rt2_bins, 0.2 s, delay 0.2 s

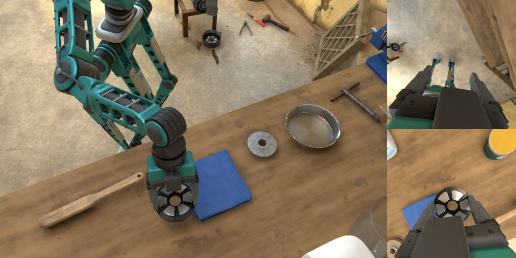R 502 -632 89, 17 -30 -94, -87 -50 0, 80. L 404 -69 210, 0 0 -100, 0 -100 0, 94. Camera 634 -872 802, -19 51 -84, 93 36 1

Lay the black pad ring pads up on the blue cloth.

0 143 157 123 128 128 149 76 128 128 128 128 128 128 0
